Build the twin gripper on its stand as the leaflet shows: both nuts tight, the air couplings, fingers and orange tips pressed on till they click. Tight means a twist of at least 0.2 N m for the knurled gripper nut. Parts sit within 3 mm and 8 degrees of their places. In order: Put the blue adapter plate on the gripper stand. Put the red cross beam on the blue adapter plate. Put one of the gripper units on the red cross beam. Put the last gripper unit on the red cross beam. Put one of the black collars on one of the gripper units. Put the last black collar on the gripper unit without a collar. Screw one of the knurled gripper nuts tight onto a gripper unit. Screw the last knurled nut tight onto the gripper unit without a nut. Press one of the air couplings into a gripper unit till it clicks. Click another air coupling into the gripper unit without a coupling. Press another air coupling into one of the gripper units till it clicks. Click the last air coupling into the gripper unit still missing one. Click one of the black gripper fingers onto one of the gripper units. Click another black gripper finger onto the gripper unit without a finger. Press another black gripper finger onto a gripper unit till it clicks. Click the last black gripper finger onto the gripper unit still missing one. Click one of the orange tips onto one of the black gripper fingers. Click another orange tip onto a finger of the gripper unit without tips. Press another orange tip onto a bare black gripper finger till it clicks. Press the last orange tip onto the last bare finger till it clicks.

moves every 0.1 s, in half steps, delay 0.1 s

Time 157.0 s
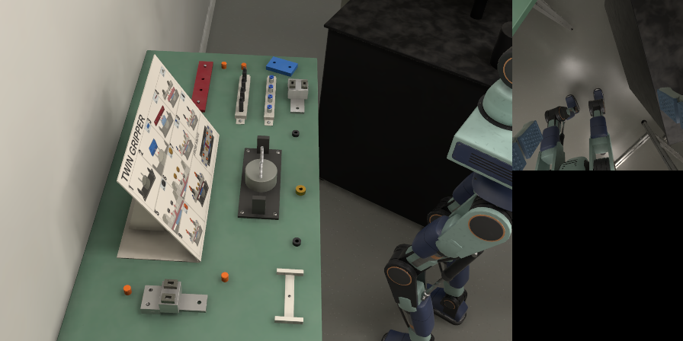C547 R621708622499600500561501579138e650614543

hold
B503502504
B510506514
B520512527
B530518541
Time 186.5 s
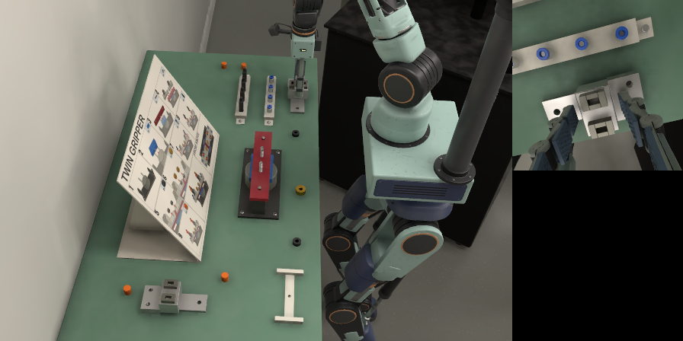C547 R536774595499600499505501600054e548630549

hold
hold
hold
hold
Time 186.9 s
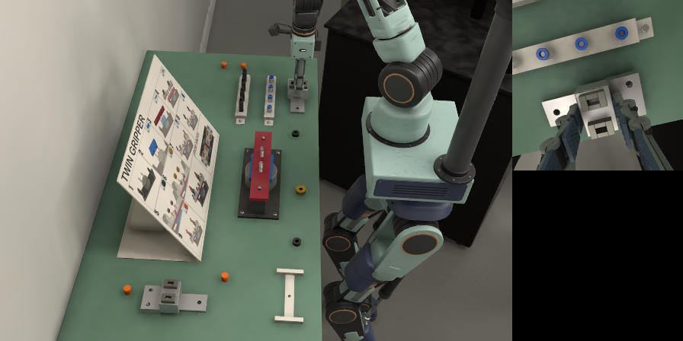C547 R536774595499600499505501600039e548630549

hold
hold
R499476497
R497450492
R490430474
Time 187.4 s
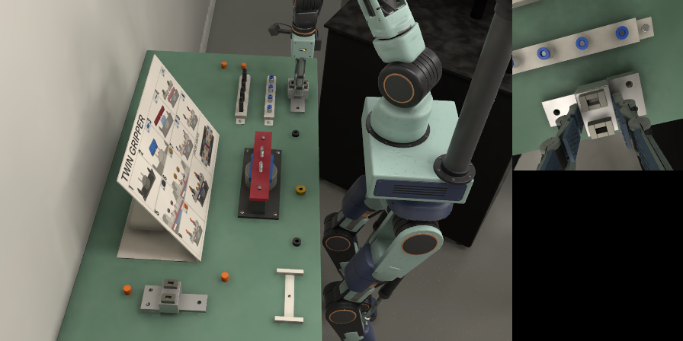C547 R536772595499600499505501600039e549629548

R482422452
R473428433
R469442423
R465454416
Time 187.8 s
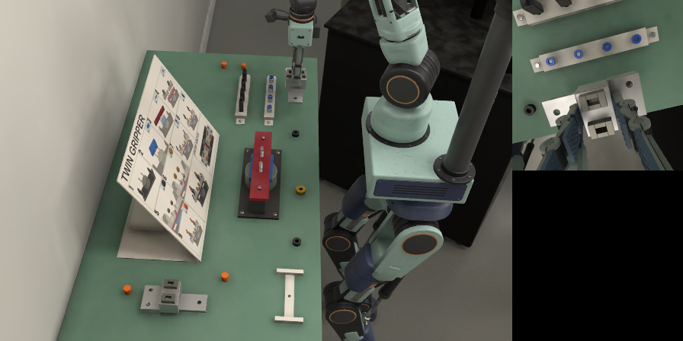C547 R532755583499600500505500600039e560618530

R464458414498500499500
R465462412
R466466410
R464468409
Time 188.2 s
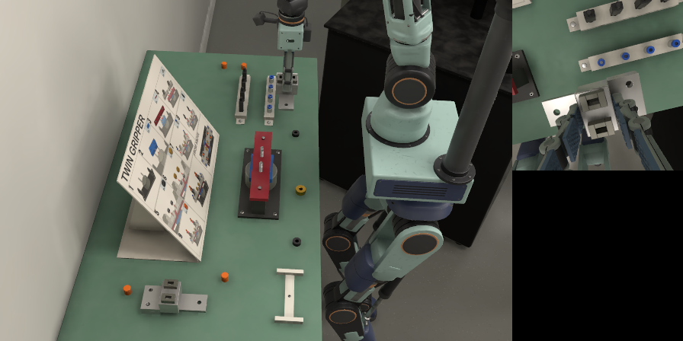C547 R525747566500600500505500600039e568615522

R464470409
R463474407
R464480409497502501500
R469492418
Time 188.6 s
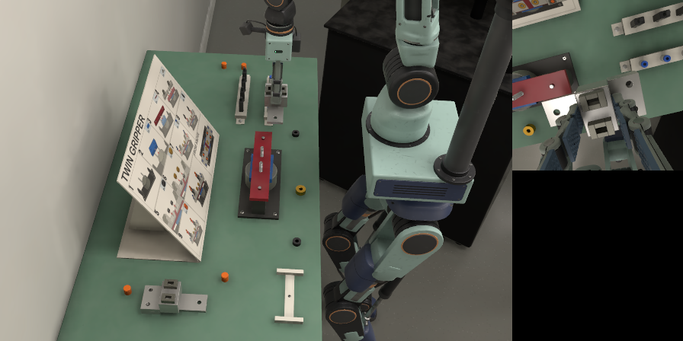C547 R516741543500600500505500600039e577613516

R472506430
R480522456498500499500
R490530478
R496520494
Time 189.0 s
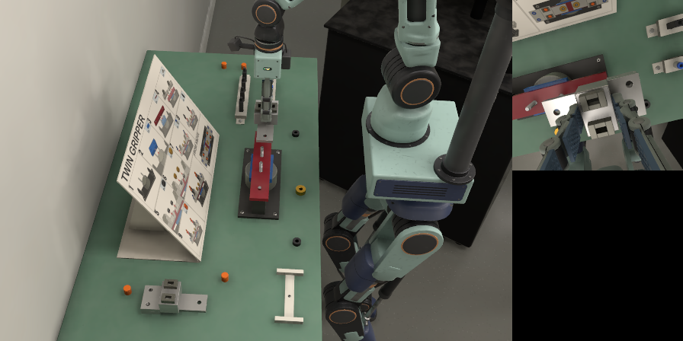C547 R511744531501600499506501600039e572614514

hold
R500496500
hold
hold
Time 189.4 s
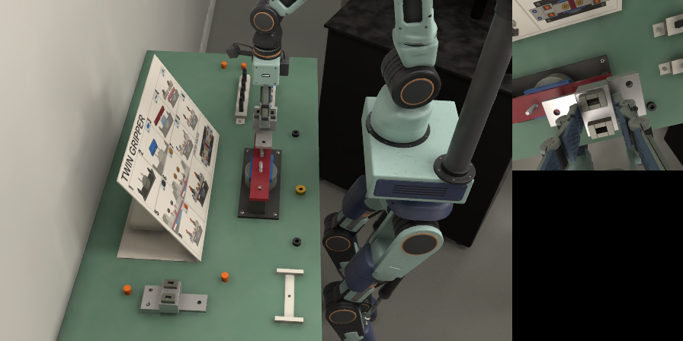C547 R511745530500600498506502600039e571614514

R497502501
R496506500
R496508500
R497506501
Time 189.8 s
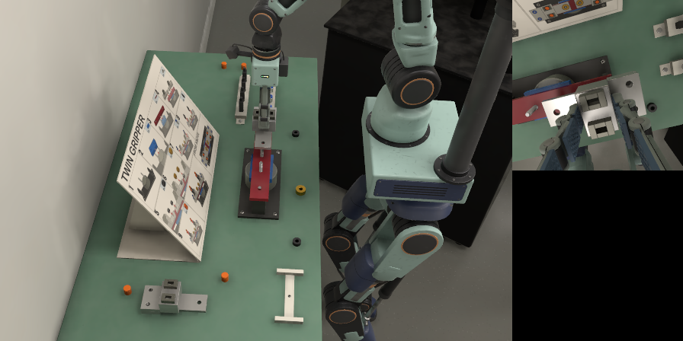C547 R510747530500600498506502600039e569614514

R500506500
R500506500
R500506500
R500504500
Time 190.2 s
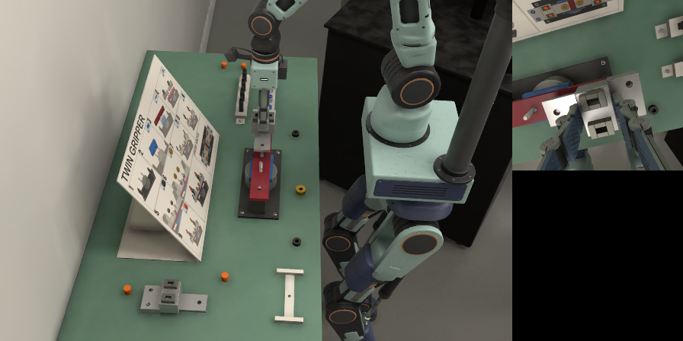C547 R510748530500600498506502600039e568614514

hold
hold
R502498501
hold
R500498500
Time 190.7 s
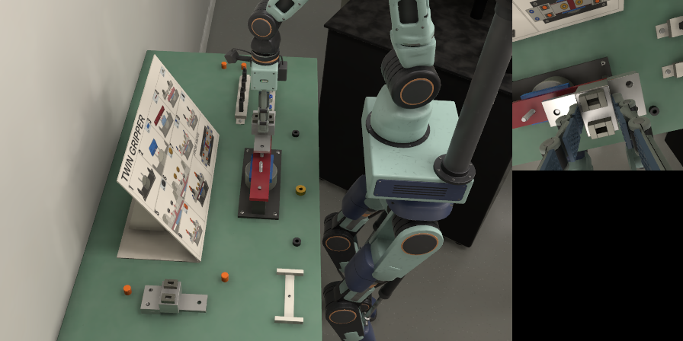C547 R510749530500600498506502600039e567615514

hold
R500504500
R500512500
R500518500
R500516500
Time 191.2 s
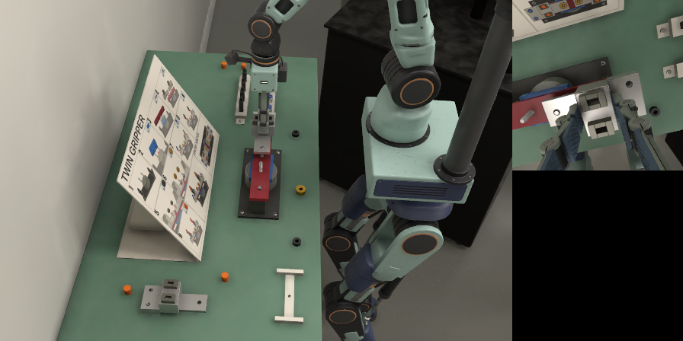C547 R510751530500600498506502600039e565615514

R501512498
R501508498e489504491
R500508500e490502493
R500506500e492502499
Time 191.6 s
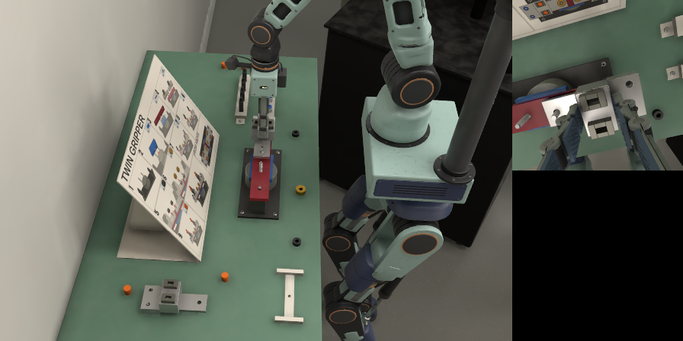C547 R510754530500600498506502600039e562616513

R502504501e496502500
hold
hold
hold
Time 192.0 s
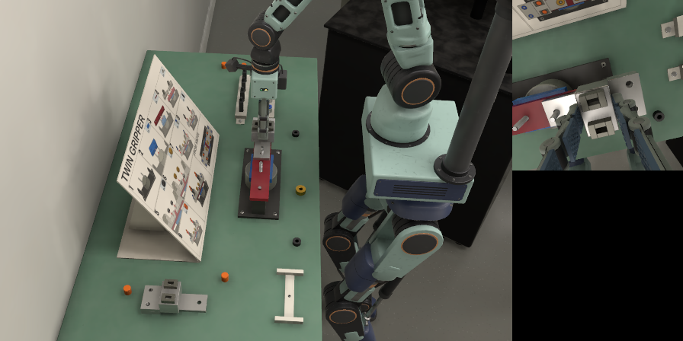C547 R510755530500600499506501600039e562616513

R500502500498500499510
R500502500498500499509
hold
hold
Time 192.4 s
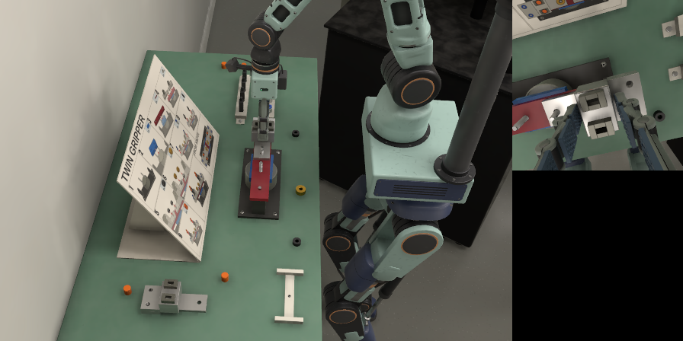C547 R510755530500600498506502600048e561616513

R500486500
R500464500
R500446496500504500500
R497438488500514500500
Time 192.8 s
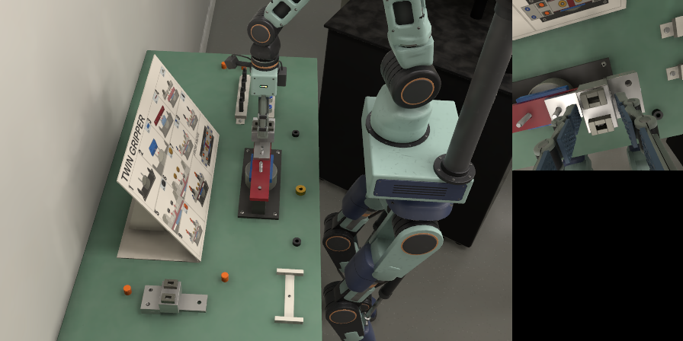C547 R510750530500600498506502600048e568614514

R487442470501522498500
R476456446501530498500
R468472424501534498500
R465486412500536500500
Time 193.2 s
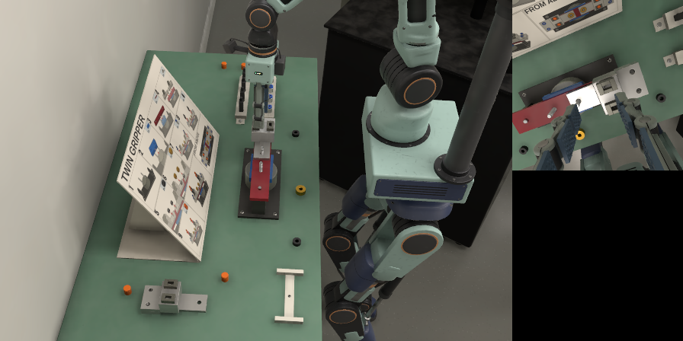C547 R507739521500600499525501597048e573613512

R459496405500536500500
R459502405498534499500
R459506405498532499508
R459506405499532502500
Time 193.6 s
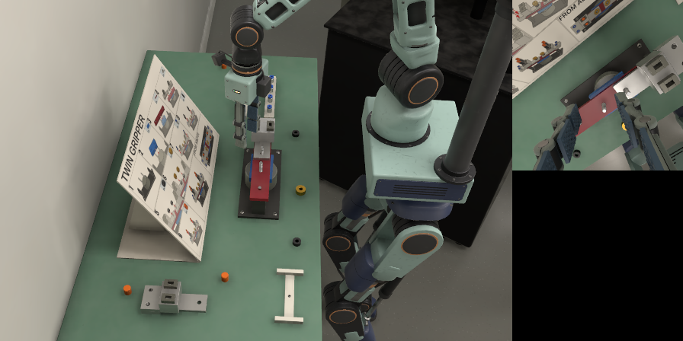C547 R498738500501600499550500587048e566615506

R457508404499534502500
R459510405497532501500
R459512405498532499500
R458514407500532500500
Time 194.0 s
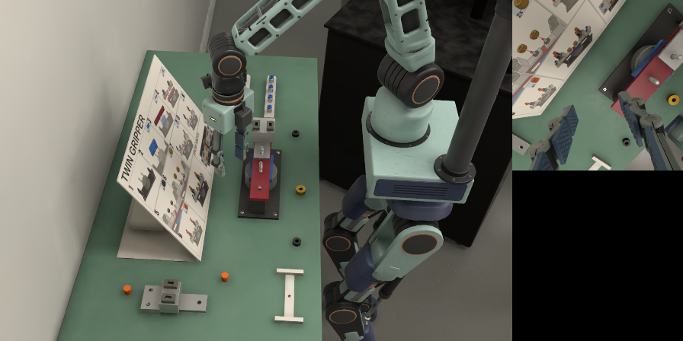C547 R489740479501600499570500572056e556620496

R456516408499532502500
R456516408499532502500
R456518408497534501500e466540439
R453520409497534501500
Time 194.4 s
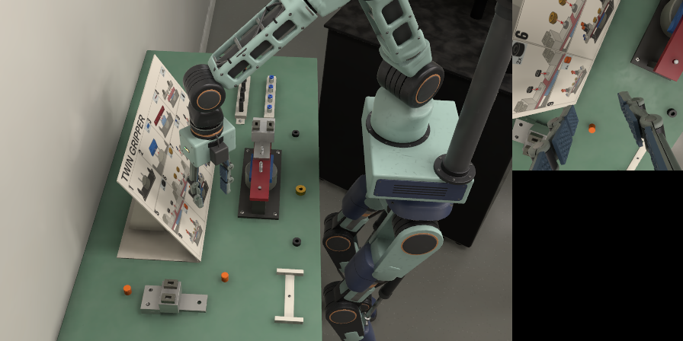C547 R479743459501600500585499552056e547628483

R452522411499532502500
R453524413499532502500
R453526413499534502500
R453530415499536502500
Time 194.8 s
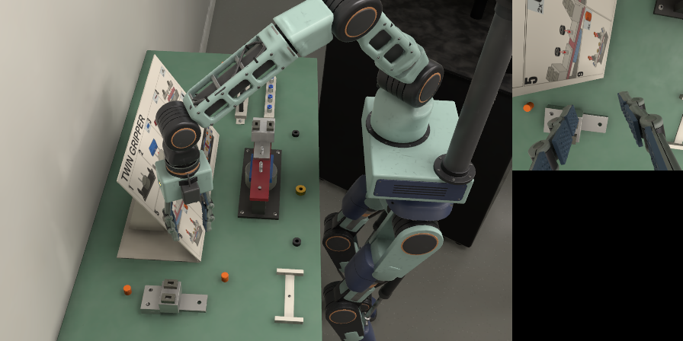C547 R469748439502600500596499529056e539641470

R457536424499534502500
R463540440499532502500
R473540457499528502500
R485538476499522502500
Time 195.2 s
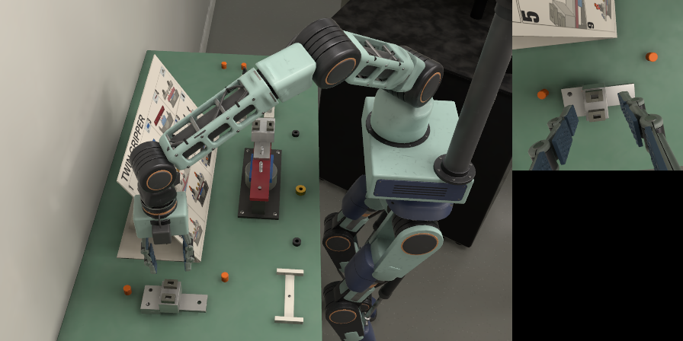C547 R461756423501600500600499503056e532657460

R493526490497514501500
hold
R497502501499500502500
hold
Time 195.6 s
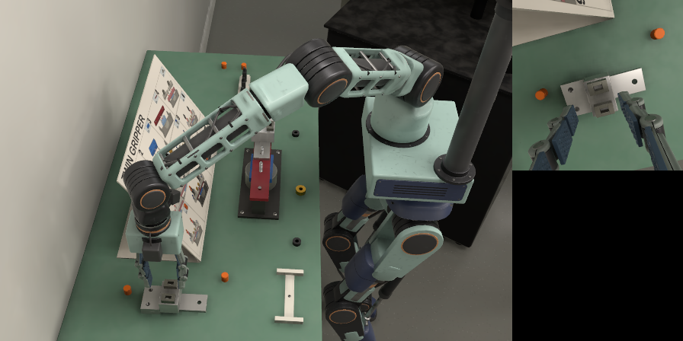C547 R459761421501600499600499494056e531659459

R500500500
R504508502
R509524500
R512540499
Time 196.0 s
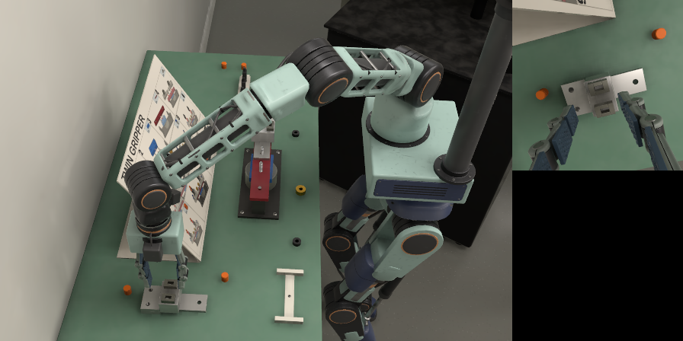C547 R460762421501600499600499495056e531659459

R507548499
R502544501
R498532499
R500520500
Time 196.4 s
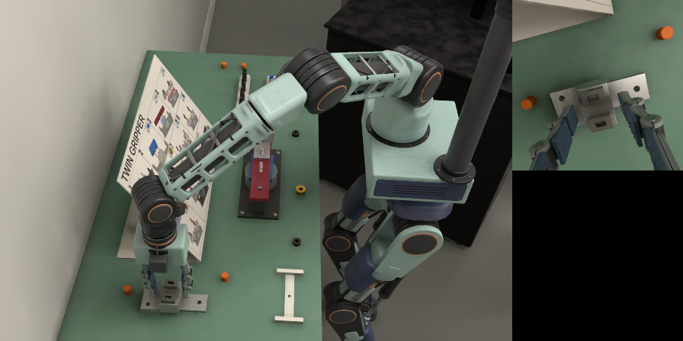C547 R461772421501600500600499495056e530663457

R500508500
hold
R500500500500500500473
hold
